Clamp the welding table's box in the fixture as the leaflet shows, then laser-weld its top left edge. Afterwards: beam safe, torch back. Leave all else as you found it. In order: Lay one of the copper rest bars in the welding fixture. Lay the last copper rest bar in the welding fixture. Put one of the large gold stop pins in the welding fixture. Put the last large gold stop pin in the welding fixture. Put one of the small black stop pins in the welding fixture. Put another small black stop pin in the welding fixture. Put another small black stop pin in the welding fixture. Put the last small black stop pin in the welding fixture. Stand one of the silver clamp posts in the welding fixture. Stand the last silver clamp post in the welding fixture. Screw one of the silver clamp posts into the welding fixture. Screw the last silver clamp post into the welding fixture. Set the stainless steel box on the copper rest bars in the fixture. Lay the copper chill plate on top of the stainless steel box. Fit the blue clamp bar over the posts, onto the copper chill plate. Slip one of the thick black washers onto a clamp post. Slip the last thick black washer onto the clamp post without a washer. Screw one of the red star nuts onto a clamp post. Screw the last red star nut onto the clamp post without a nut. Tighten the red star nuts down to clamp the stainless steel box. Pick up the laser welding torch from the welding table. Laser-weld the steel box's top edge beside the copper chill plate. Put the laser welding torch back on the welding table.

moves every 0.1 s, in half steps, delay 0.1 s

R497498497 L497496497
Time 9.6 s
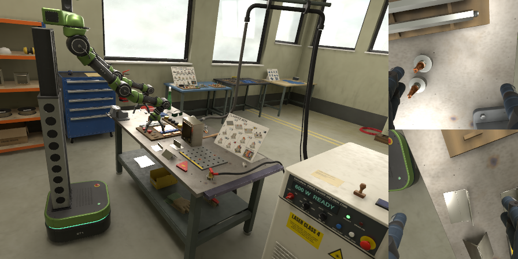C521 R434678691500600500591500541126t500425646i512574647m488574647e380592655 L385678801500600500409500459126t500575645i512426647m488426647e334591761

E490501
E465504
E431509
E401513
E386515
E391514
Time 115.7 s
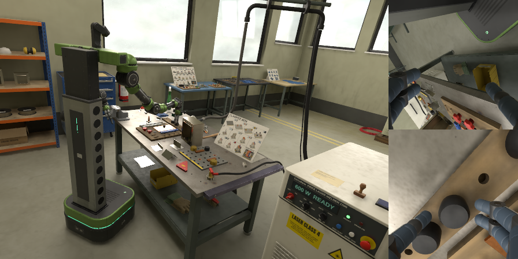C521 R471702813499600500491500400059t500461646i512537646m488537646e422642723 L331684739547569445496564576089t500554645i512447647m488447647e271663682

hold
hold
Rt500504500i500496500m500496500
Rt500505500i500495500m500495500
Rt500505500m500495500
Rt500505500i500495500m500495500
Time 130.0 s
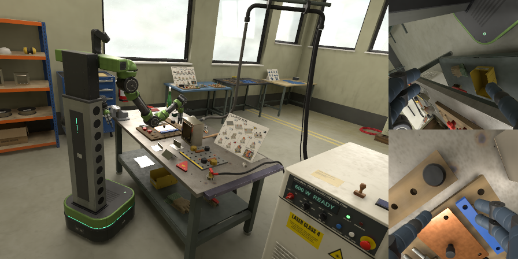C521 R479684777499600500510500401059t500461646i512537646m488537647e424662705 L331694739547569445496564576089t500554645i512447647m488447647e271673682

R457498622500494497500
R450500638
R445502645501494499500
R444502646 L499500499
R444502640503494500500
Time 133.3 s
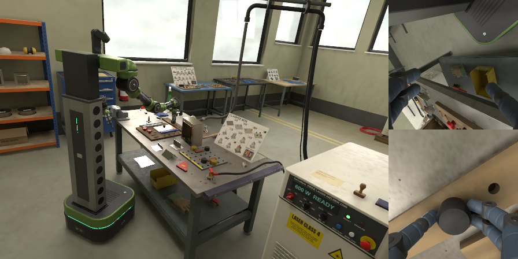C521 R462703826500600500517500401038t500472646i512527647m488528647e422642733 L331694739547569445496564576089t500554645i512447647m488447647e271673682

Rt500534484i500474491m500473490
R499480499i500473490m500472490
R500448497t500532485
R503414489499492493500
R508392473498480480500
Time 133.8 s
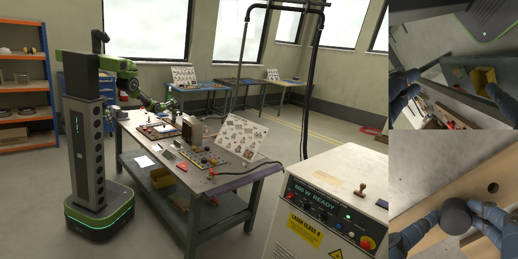C521 R462700826500600500517500401035t500475645i512527646m488528647e422643733 L331694739547569445496564576089t500554645i512447647m488447647e271673682

R519390454494464465500
R532400435490450449500
R547414422485442439500
R558424413483440436500
R568428409483438436500
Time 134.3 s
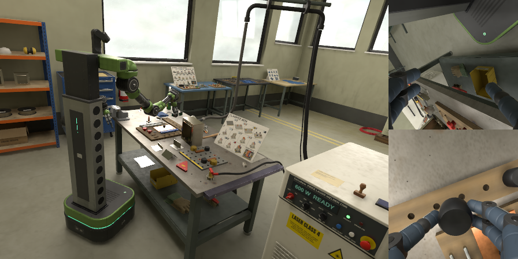C521 R468680815530595499543486411035t500475644i512527646m488528647e419651726 L331694739547569445496564576089t500554645i512447647m488447647e271673682

R575428405480438436500
R581428402478436437500
R585426398476436437500
R588424395474436439500
R588424393471436439500
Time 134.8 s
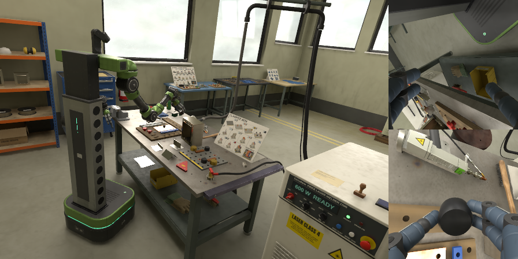C521 R486665795568573511563450441035t500475644i512527646m488528647e418659715 L331694739547569445496564576089t500554645i512447647m488447647e271673682

R587426388468436441500
R585430384466438444500
R584434380464438446500
R583440376460438447500
R577446373457438450500
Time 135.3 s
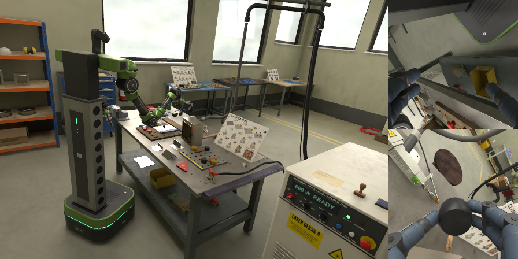C521 R505650772582546533553416484035t500475644i512527646m488527647e422665702 L331694739547569445496564576089t500554645i512447647m488447647e271673682

R573454368454440453500
R567462365451440455500t500531486
R562472360448442458500
R553484357443442461500
R546496352438442465500
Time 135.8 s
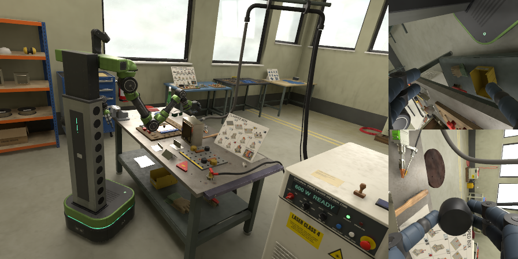C521 R520642745575535556519407532035t500475644i512527646m488527647e428666689 L331694739547569445496564576089t500554645i512447647m488447647e271673682

R538508349435444471500
R531518348433444476500
R521530349431446480500
R510542352428446486500
R500552356428446492500
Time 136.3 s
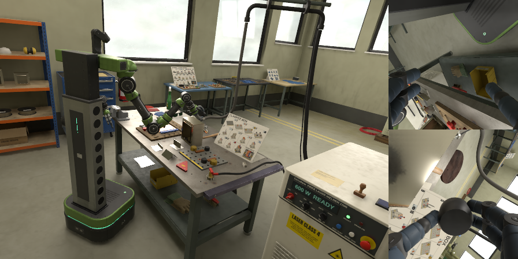C521 R528646714557551564481432571035t500475644i512527646m488527647e433666677 L331694739547569445496564576089t500554645i512447647m488447647e271673682

R491560361426446499500
R484568368426446504500
R477574375426446510500
R469580385428446514500
R462584395429446519500
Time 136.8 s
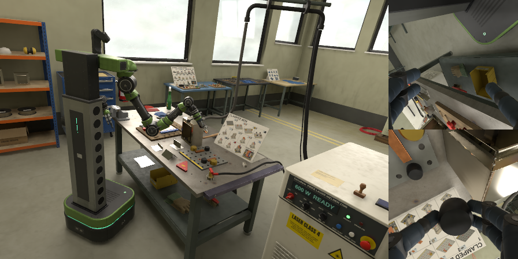C521 R525661685533582547449473582035t500475644i512527646m488527647e432667670 L331694739547569445496564576089t500554645i512447647m488447647e271673682

R456592409430448523500
R453602423433448529500
R456610440442454526500
R461616460453462523500
R472610477469474516500
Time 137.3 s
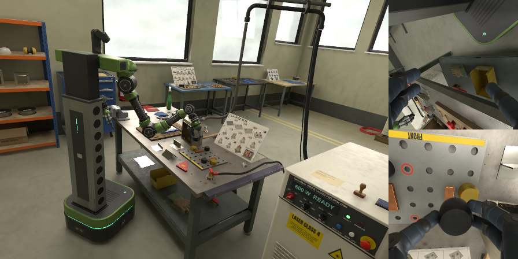C521 R516682667505599511423497564035t500475644i512527646m488528647e424671669 L331694739547569445496564576089t500554645i512447647m488447647e271673682

R485596490
R492570497
R494538500
hold
hold
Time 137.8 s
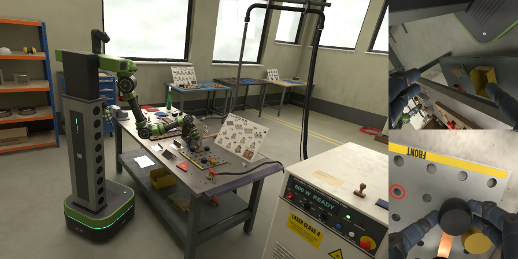C521 R514699664499600501418499558035t500475644i512527646m488528647e419673670 L331694739547569445496564576089t500554645i512447647m488447647e271673682

R497496500
Rt500530487i500472489m500471489
R499498499
R497504497
R496512499
R494518497503500500500
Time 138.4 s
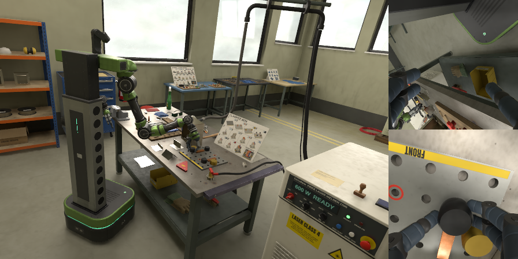C521 R513701664499600501418499558035t500475645i512527646m488527647e418673670 L331694739547569445496564576089t500554645i512447647m488447647e271673682

R496518499
R497516497
R499514499
hold
hold
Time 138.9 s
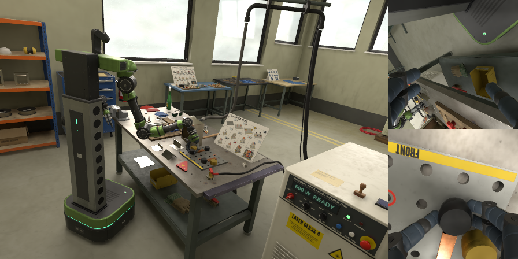C521 R513705664499600502418498558035t500475645i512527646m488527647e417674669 L331694739547569445496564576089t500554645i512447647m488447647e271673682

hold
R497496500
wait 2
R499498499t500516495i500485496m500485496
Rt500501500i500500501m500499500
Rt500499500i500501500m500501500
Rt500498500i500502500m500502500
Rt500497500i500503500m500503500
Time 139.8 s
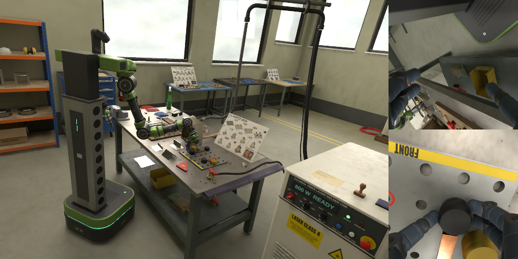C521 R513705664499600502418498558040t500472645i512529647m488530647e417674669 L331694739547569445496564576089t500554645i512447647m488447647e271673682

Rt500492500i500507500m500507500
Rt500490500i500509499m500509499
Ri500506499m500506499
Ri500503500m500502500
hold
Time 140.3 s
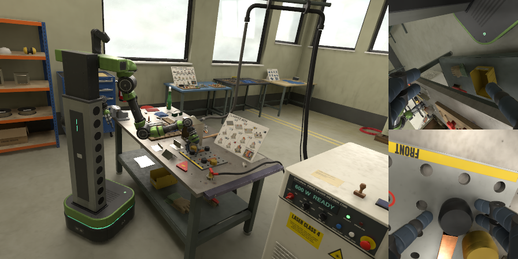C521 R513705664499600502418498558059t500462645i512538647m488538647e417674669 L331694739547569445496564576089t500554645i512447647m488447647e271673682

hold
R497498500
R497480500
R497448500
R500410508500498497500
R498378524500496494500
R495364544500492492500
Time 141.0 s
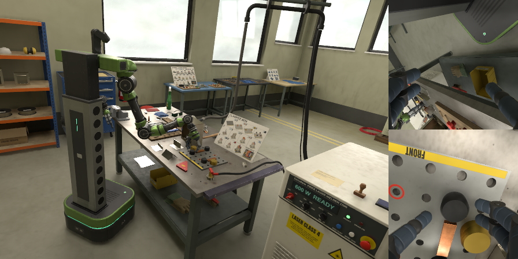C521 R513693666501600502418499557059t500462645i512538647m488538647e420673670 L331694739547569445496564576089t500554645i512447647m488447647e271673682

R492360566502488487500
R487368585502482484500
R483376600502478484500
R476388610503472486500
R470398618503468489500
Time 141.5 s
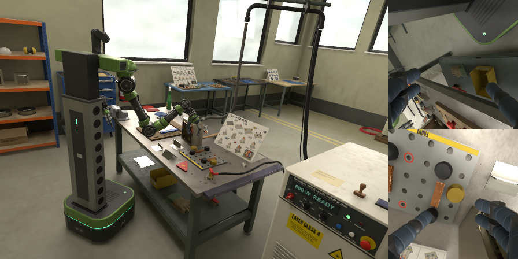C521 R511666683511599503412508546059t500462645i512538647m488538647e426669676 L331694739547569445496564576089t500554645i512447647m488447647e271673682

R463410625503464492500
R458420632500462494500
R458434638500458497500
R458448644497454500500
R462462648494452503500
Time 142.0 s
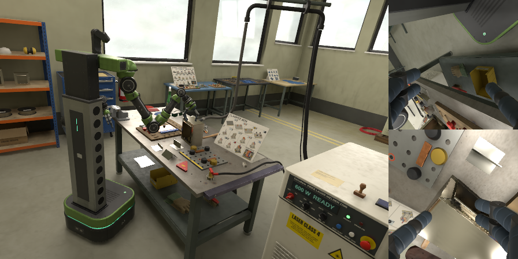C521 R504650711514599507403512519059t500462645i512538647m488538647e430665688 L331694739547569445496564576089t500554645i512447647m488447647e271673682

R463478652491450506500
R471496654491452508500
R475512655491454508500
R479528654491458508500
R480542650491462508500
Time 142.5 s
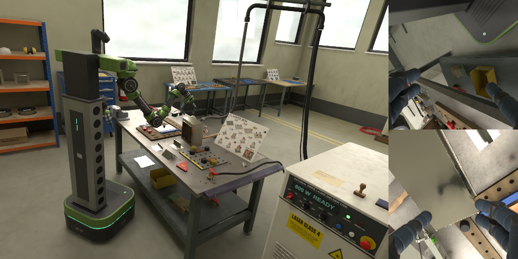C521 R498650744507600503401507485059t500462645i512538647m488538647e431659703 L331694739547569445496564576089t500554645i512447647m488447647e271673682

R483558644493466507500
R484572638494472506500
R481586630497476506500
R480600620499480504500
R480610606501484504500
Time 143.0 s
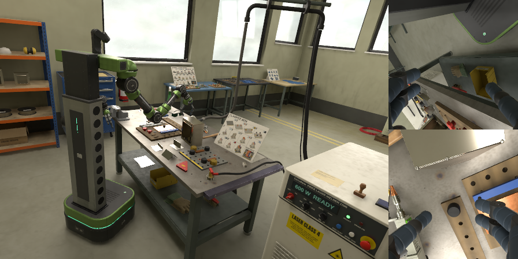C521 R494665773501600498407500464059t500462645i512538647m488538647e428656714 L331694739547569445496564576089t500554645i512447647m488447647e271673682

R480618589504488501500
R483612563504492501500
R488602537
R495574515
R497544503
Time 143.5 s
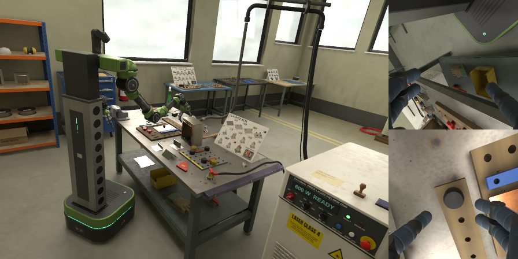C521 R491687786500600499409499458059t500462645i512538647m488538647e423657715 L331694739547569445496564576089t500554645i512447647m488447647e271673682

R499516499501500499500
R499502499
hold
hold
R499530499
R499558499
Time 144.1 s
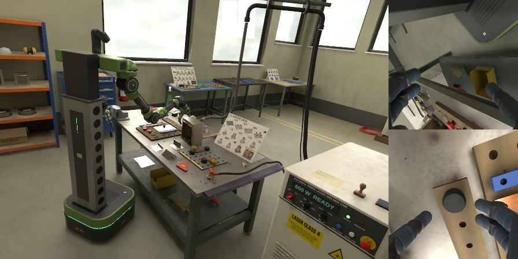C521 R491690786500600500409500458059t500462645i512538647m488538647e423658714 L331694739547569445496564576089t500554645i512447647m488447647e271673682

R497576497
R499568499
R497546497
hold
hold
